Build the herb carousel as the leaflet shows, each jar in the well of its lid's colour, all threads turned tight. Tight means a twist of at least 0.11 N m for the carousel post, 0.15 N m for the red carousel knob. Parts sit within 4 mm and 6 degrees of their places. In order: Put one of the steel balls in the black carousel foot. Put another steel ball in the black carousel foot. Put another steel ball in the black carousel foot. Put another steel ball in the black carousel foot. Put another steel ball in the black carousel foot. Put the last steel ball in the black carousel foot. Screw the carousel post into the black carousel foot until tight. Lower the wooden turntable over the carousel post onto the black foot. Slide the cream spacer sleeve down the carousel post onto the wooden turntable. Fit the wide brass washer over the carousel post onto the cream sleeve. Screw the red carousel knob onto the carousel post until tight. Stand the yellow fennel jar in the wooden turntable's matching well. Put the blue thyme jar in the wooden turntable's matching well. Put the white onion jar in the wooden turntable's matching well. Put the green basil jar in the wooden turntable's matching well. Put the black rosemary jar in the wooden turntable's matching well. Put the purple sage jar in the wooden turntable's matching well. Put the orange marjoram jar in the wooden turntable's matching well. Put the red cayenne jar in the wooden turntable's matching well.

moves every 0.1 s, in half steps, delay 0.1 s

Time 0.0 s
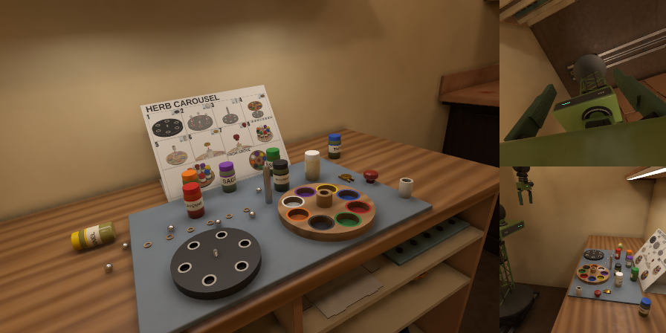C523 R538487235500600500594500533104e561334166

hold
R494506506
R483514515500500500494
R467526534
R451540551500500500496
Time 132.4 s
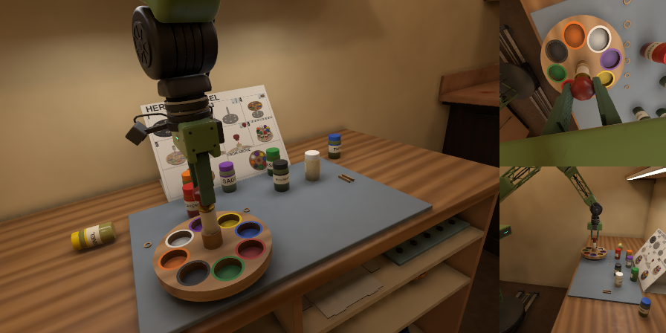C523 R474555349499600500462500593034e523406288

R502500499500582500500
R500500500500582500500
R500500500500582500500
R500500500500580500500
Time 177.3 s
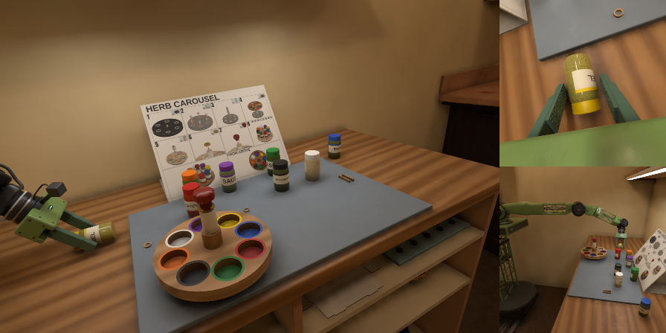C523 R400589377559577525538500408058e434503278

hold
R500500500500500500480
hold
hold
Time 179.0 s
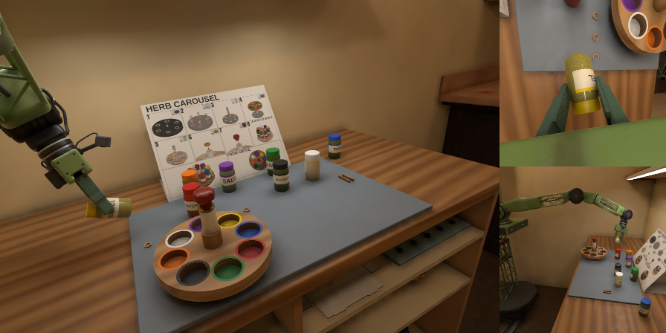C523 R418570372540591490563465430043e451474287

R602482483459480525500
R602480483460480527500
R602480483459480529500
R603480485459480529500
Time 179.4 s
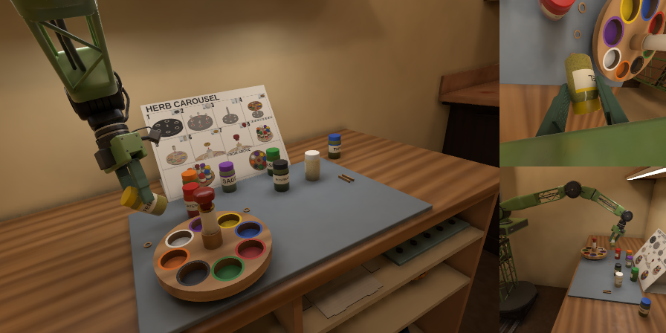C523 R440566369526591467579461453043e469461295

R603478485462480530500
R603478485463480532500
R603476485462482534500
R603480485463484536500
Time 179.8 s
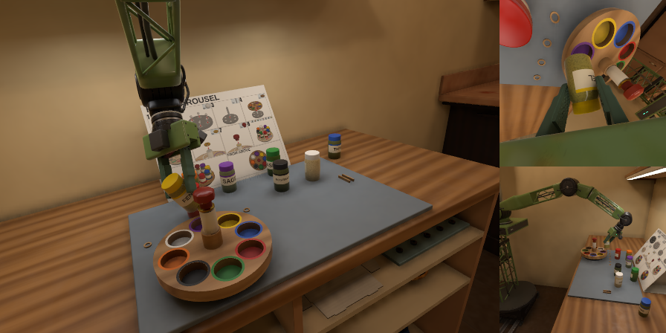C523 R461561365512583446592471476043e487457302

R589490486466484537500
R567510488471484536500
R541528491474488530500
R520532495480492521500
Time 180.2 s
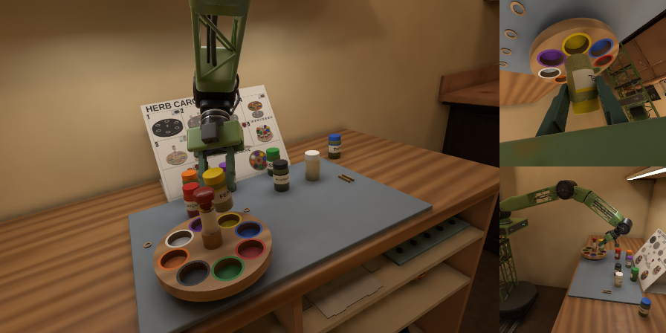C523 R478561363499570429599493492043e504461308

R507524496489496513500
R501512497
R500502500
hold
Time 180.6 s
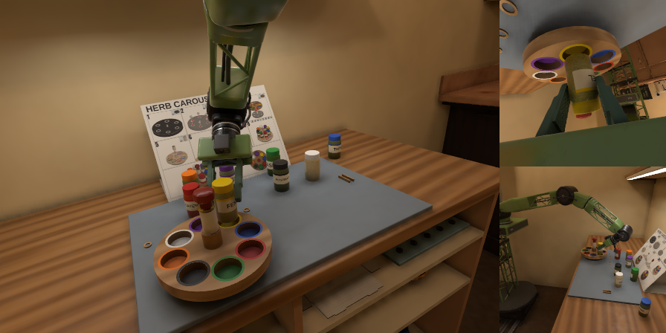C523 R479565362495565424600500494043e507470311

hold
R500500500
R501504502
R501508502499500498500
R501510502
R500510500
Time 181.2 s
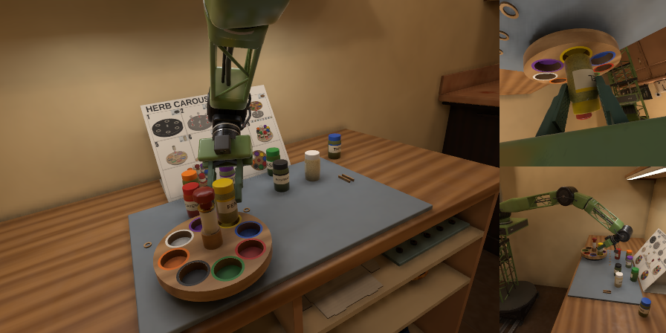C523 R480566362496565424600500494043e507471312

R500510500
R500510500
R500510500
R500510500
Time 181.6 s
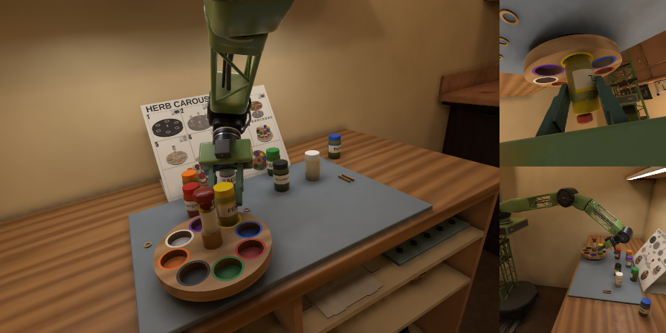C523 R480568362496564424600500494043e507473312

R500510500
R500510500
R500508500
R500506500
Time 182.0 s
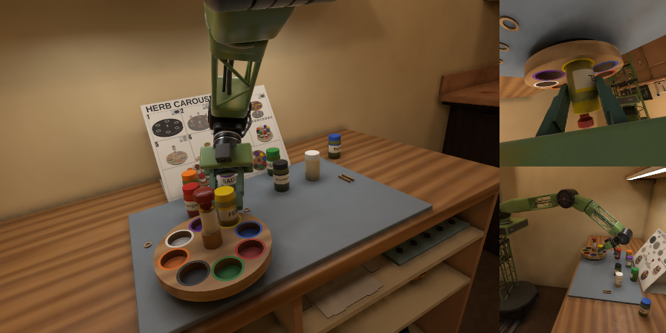C523 R480571362496564424600500494043e506474312

hold
hold
hold
R500502500500500500510
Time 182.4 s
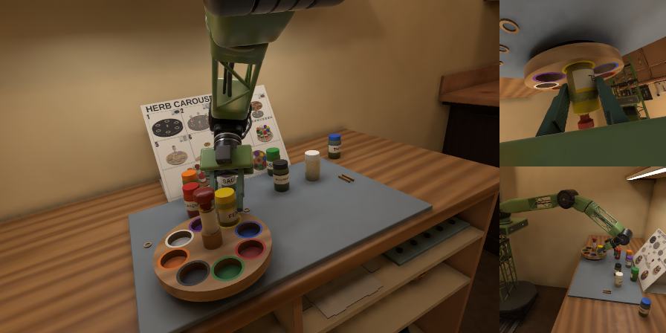C523 R480571362496564424600500494043e507475312

R500502500500500500509
hold
hold
hold
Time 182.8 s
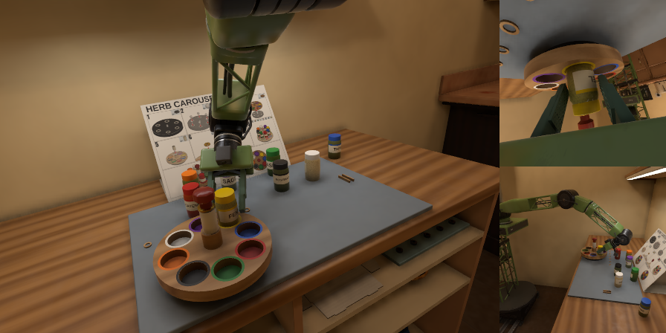C523 R480571362496564423600500494052e507475312

hold
R500484500
R500464500
R500438500
R500426500
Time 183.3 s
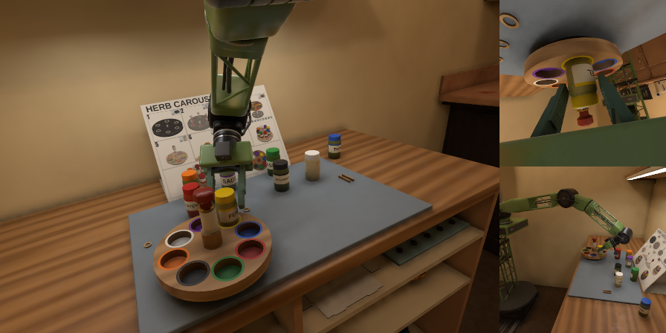C523 R480568362496564424600500494052e507472312

R500434500
R500454500
R500478500
hold
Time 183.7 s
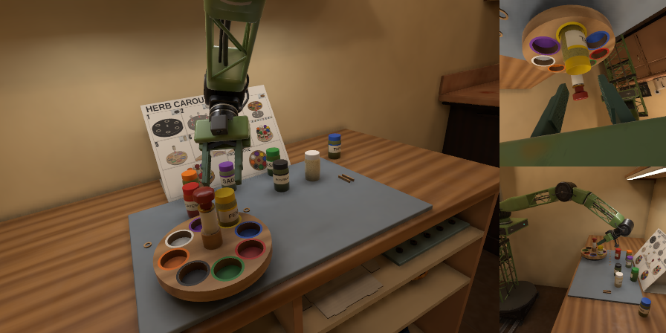C523 R480555362496564424600500494052e507463310

hold
hold
hold
B500499500
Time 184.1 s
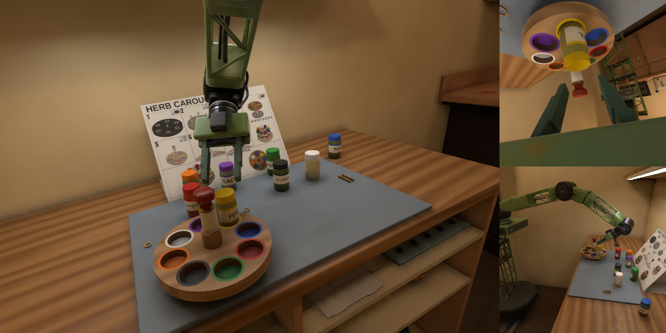C523 R480554362496564424600500494052e507463310

B500494500
B500484500
B500472500
B500461500
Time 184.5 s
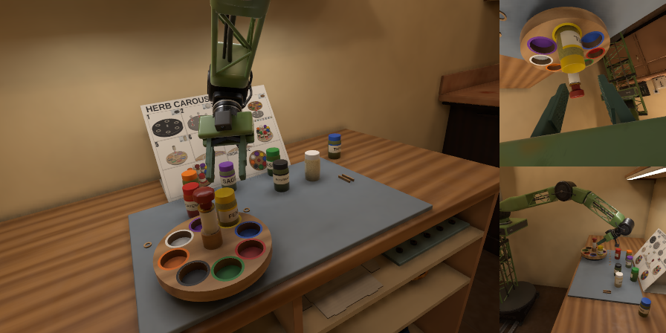C523 R483554364496564424600500494052e510463311

B500452500
B500445500
B500441500
B500439501
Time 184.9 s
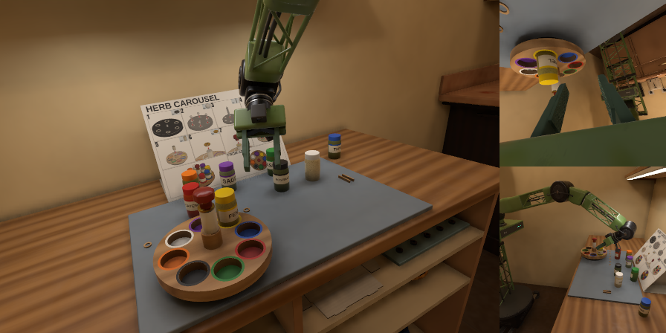C523 R503554374496564424600500494052e527463320

B500439501
B499441500
B499445500
B500452500
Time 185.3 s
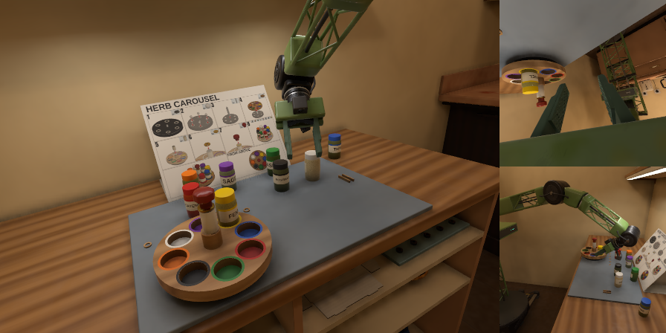C523 R526554385496564423600500494052e551463331

B500461500
B500472500
B500483500
hold
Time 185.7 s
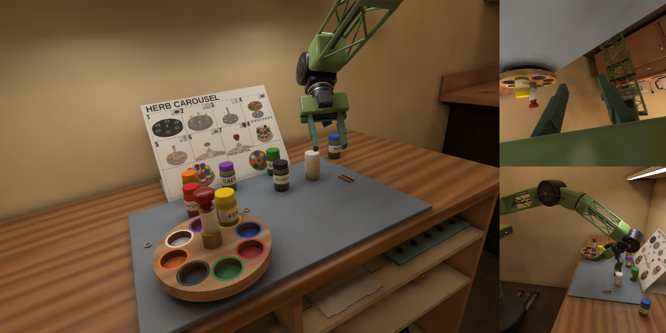C523 R540554392496564423600500494052e567463339

hold
hold
hold
hold
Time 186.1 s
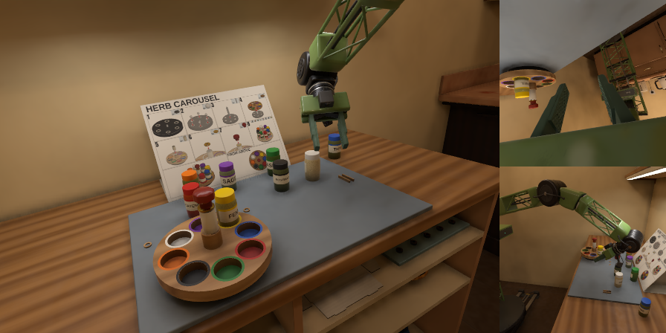C523 R540554392496564423600500494052e568463340

hold
R501500502
R507504515506496499500
R512508532513490499500
R521514562526482501500
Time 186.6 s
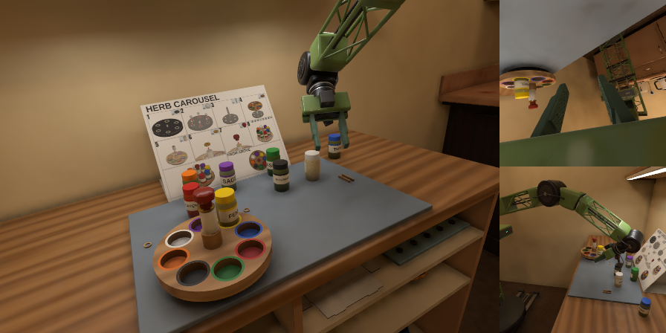C523 R541554394497566425600499495052e568463340

R532520588539476502503
R539522607544472504500
R540522616548468506500
R538526622550466509500
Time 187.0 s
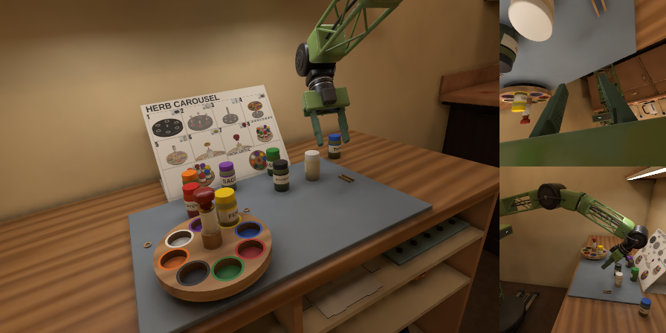C523 R547557411506582443599500512055e569467341

R537520623551466511500
R537520623550468514500
R535518624550468517500
R532516623548468522503
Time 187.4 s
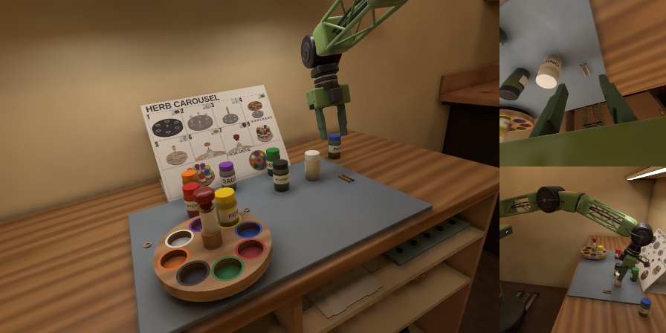C523 R555562437508597477593500536055e573470343

R528514623548468525500
R528514616543470525500
R523510603538472524500
R516508577529480520500
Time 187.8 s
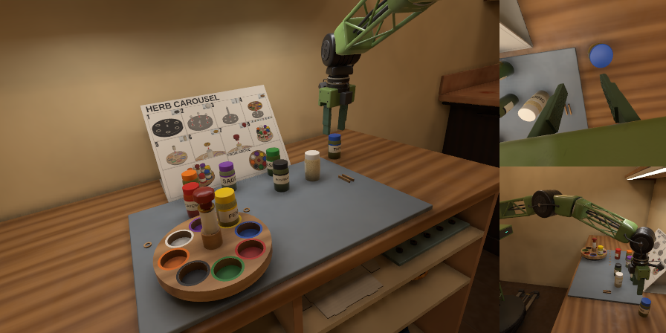C523 R561566462493599509582501557058e582475345

R510504548520488514500
R506500525511494507500
hold
hold
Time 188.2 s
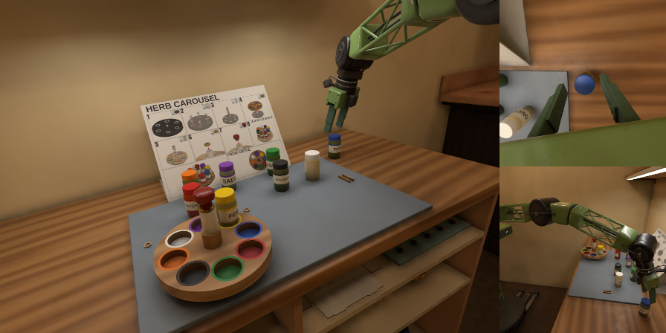C523 R563566474481596522576500565058e588482347

R500500500500500500500
R500500500
hold
hold
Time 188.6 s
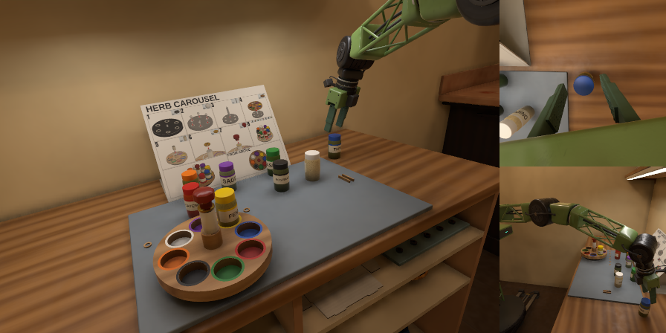C523 R563567474481596522576500565058e588483347

hold
R502512499
R502528496
R501548495
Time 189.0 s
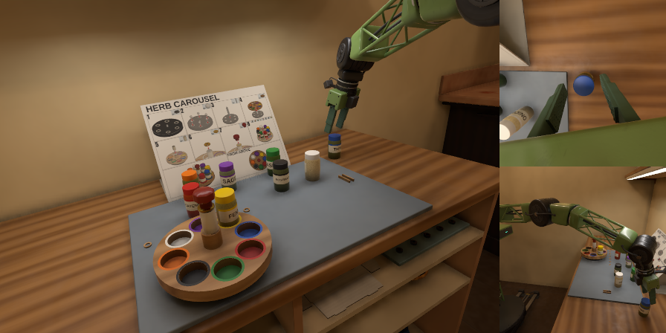C523 R563568474481596522576500565058e588483347

R501560495
R502554496
R502536499
hold
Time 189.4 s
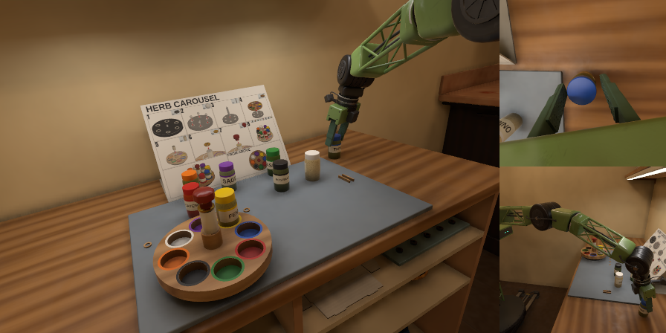C523 R564580473481596522576500566058e589487348

R500504500
hold
hold
R500502500500500500480
hold
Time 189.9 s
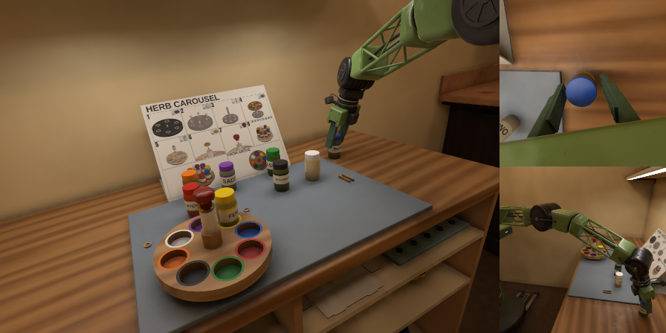C523 R564581473481596522576500565058e589488348

hold
hold
hold
hold
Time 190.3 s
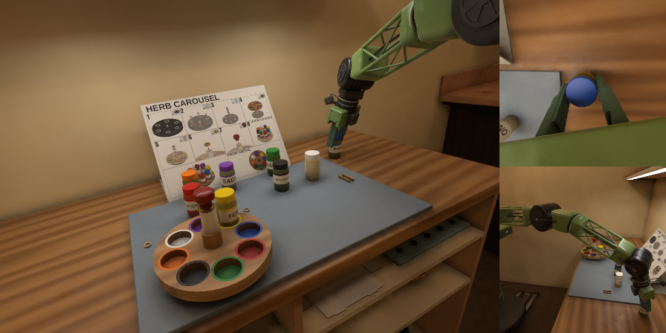C523 R564581473481596522576500565043e589488348

R500496500500500500494
R500482500500498500500
R499462498500496500500
R496432493500494500500
R490408487500490500500
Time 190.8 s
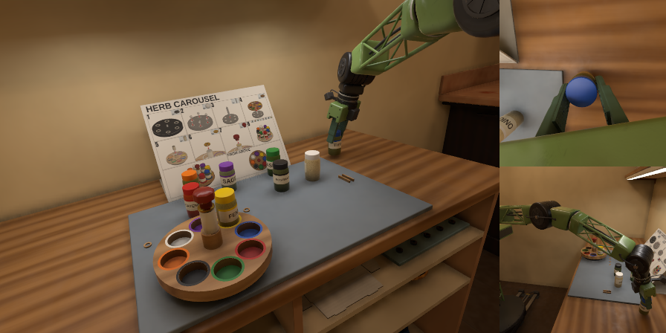C523 R564576473480596522574500567043e589486348

R481398472500488500500
R471406457498488501500
R459422436498486501500
R451442422499486498500
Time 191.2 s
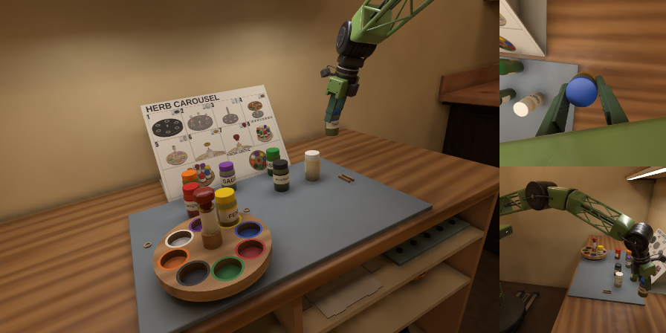C523 R559555465478595520568500573043e587465344

R444464415499488498500
R439482411498488501500
R440500408498488501500
R439506406497490499500
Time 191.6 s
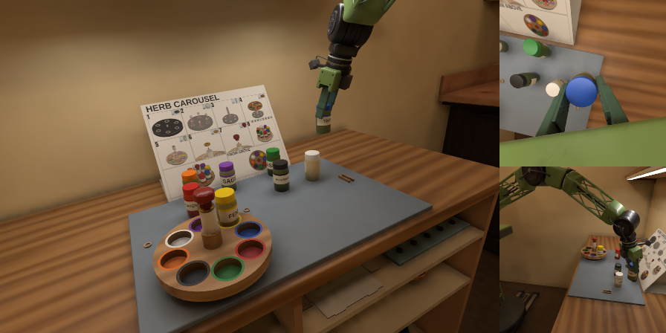C523 R546549447476595519561500579043e581439334

R439508406497490499500
R440510408500490500500
R440510408500490500500
R439510406497490499500
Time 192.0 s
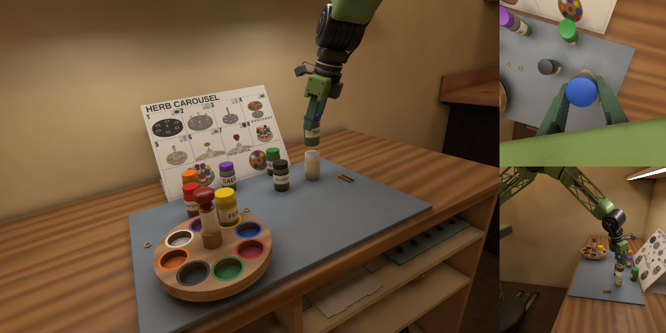C523 R533551426475595517555500583043e573425325

R438510409497490499500
R440510408500490500500
R440510408500490500500
R439510406498490501500
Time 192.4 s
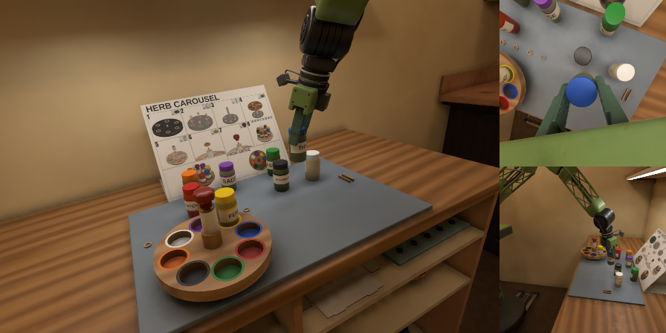C523 R520554406474595515549500587043e564415317

R440510408498490501500
R440510408498490501500
R438510409499490498500
R440510408499490498500
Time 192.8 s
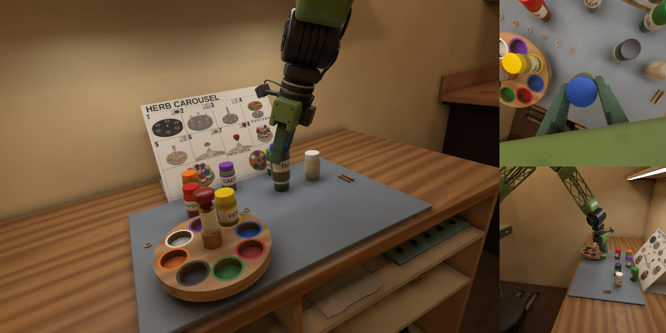C523 R507556386473595512542500591043e555409309

R439510406498490501500
R440510408498490501500
R445514416500492500500
R453520426500492500500
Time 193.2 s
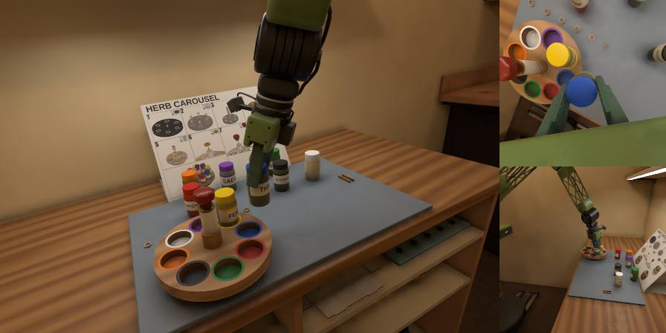C523 R494558366472596510535500594043e545404301

R471526452500492500500
R486530480
R497522495498498501500
hold
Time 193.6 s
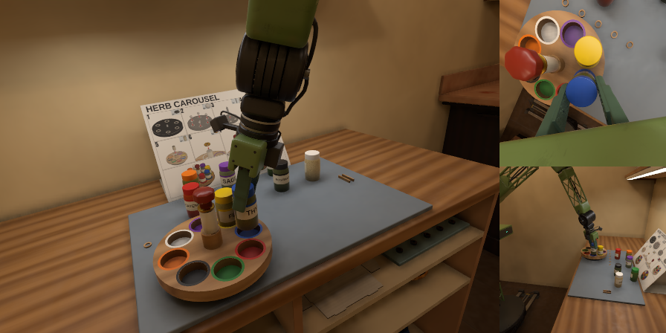C523 R489564358472596509532500595043e538405298

hold
hold
hold
hold
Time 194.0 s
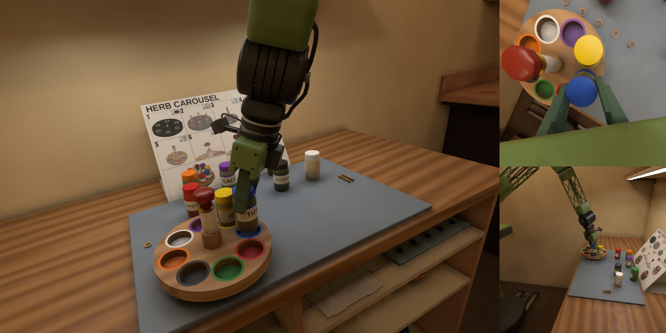C523 R489564358472595509531500595043e538406299

R500500500
R502504499
R502506499
R502508499
R500510500
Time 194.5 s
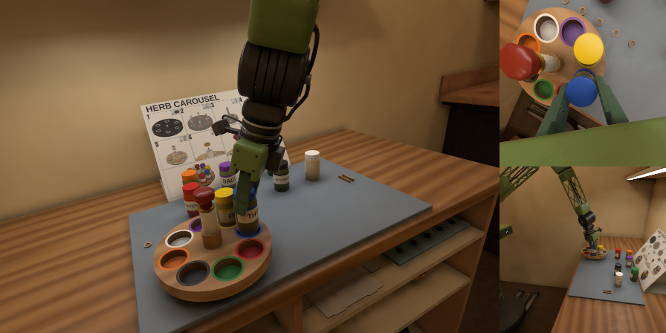C523 R489565357472595509531500595043e538406299

R500510500
R500508500
R500508500
R500510500
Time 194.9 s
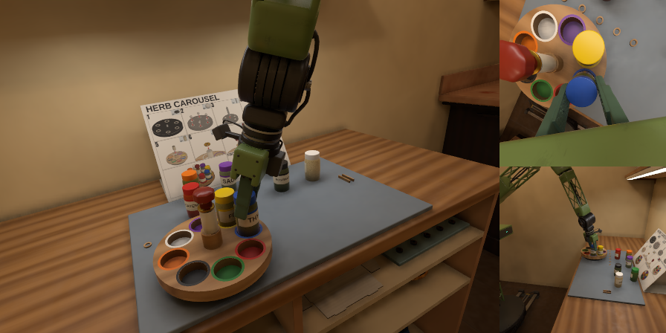C523 R489567357472595509531500595043e537408300

R500510500
R500508500
R500506500
R500506500
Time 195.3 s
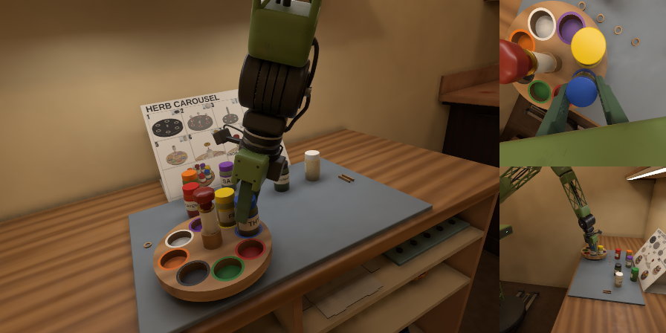C523 R489570357472595509531500595043e537409301

hold
hold
hold
hold
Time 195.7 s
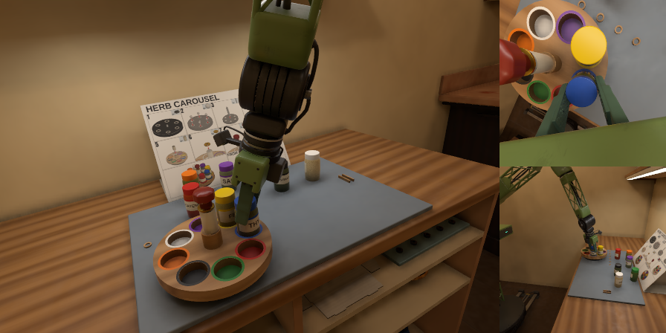C523 R489570357472595509531500595043e536410301

hold
R500500500500500500510
R500500500500500500509
hold
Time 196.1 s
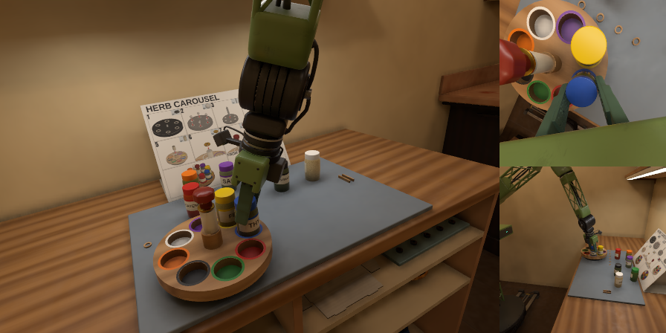C523 R489570357472595509531500595046e536410301

hold
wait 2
R500484500
R500464500499500498500
R503432501499500494500
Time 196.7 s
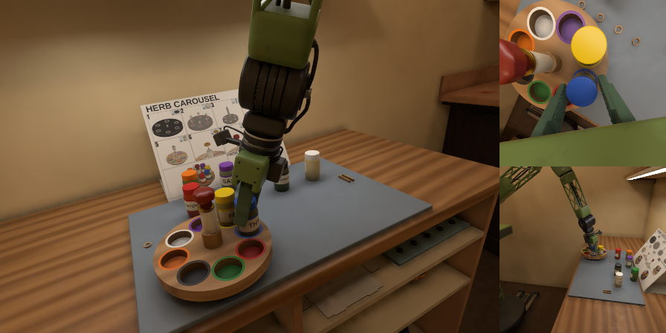C523 R489569358472595509531500595052e537409301

R507414508498500492500
R522418529498500492500
R538440552497500490500
R550474575497500490500
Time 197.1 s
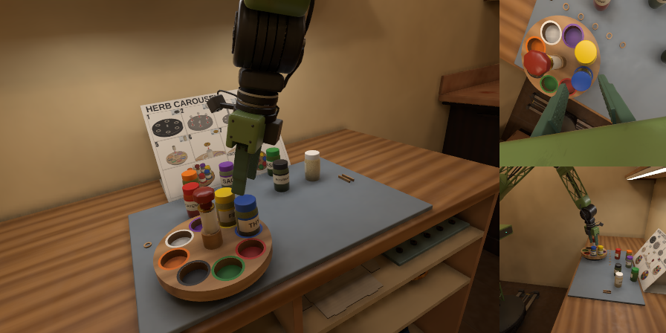C523 R491553360476597508531500595052e541399295

R554498586497500490503
R560510592498500492500
R561512594498500492500
R560510592498500492500
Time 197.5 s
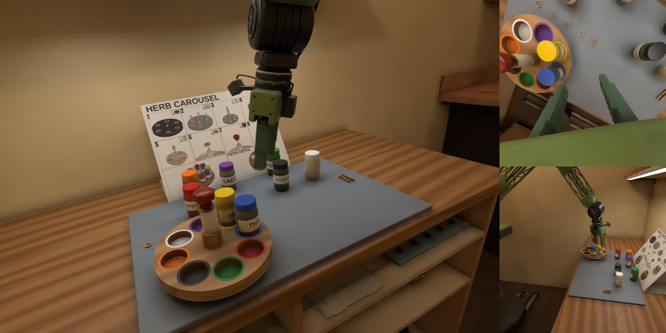C523 R503550378483598505531500595055e548404303

R559512593498500492500
R559512590498500492500
R560508592500500493500
R560510592500500493500
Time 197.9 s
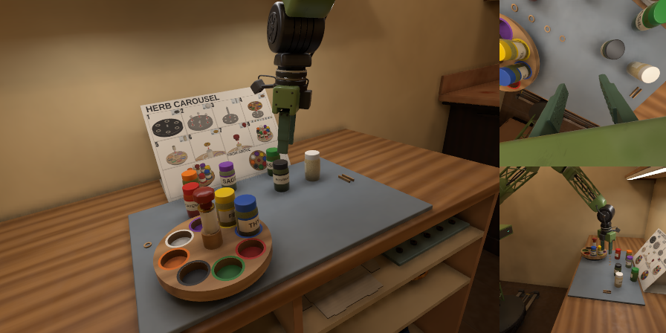C523 R516552398489599503531501595055e555415314

R559512590498500492503
R560512592498500492500
R555514588499500491500
R547526570499500491500
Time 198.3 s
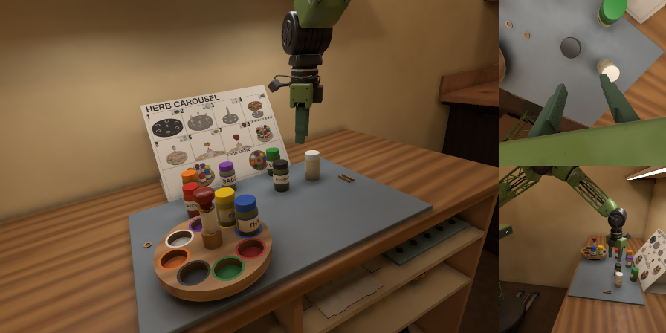C523 R528554418494600501531501595058e562429324

R531540547499500494500
R516544523500500496500
R506538506
R499520498
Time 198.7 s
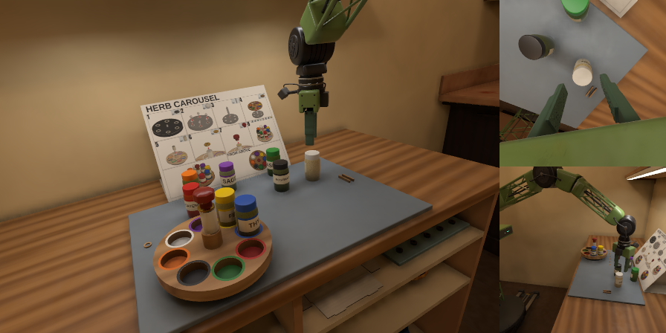C523 R536562429499600499531501595058e564442332

R498508501
hold
hold
hold
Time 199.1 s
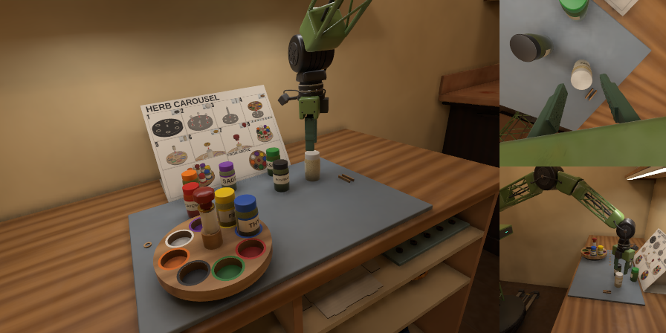C523 R536565429499600500531500595058e564444332

hold
R500498500
R499498498
hold
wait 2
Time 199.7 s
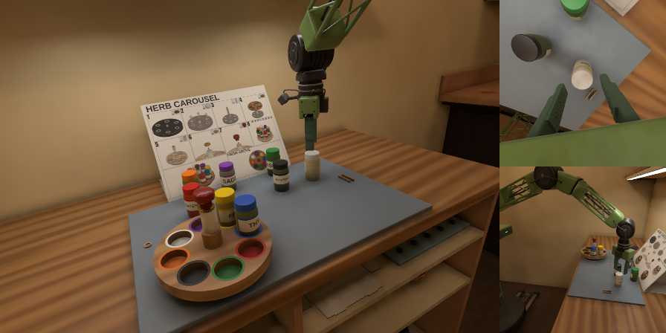C523 R536564429499600500531500595058e564444332

R500512500
R501526497
R501546497
R502558496499502498500
